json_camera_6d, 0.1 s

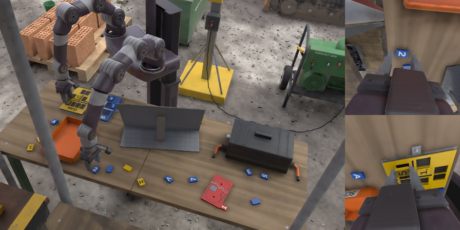R -587 -89 1824, -4 72 69, 30 -65 69, 37. L -365 229 1507, -4 71 70, 42 -62 66, 50. Base. Camera 1270, 5 -72 -69
{"right": {"position": [-0.587, -0.089, 1.824], "rotation": [-0.952, -0.241, 0.189, 0.303, -0.652, 0.695], "gripper": 0.037}, "left": {"position": [-0.365, 0.229, 1.507], "rotation": [-0.904, -0.326, 0.275, 0.424, -0.623, 0.657], "gripper": 0.050}, "base": [0.000, 0.000, 0.000]}

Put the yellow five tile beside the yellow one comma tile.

{"right": {"position": [-0.587, -0.088, 1.827], "rotation": [-0.952, -0.241, 0.189, 0.303, -0.652, 0.695], "gripper": 0.026}, "left": {"position": [-0.365, 0.229, 1.507], "rotation": [-0.904, -0.326, 0.275, 0.424, -0.623, 0.657], "gripper": 0.050}, "base": [0.000, 0.000, 0.000]}
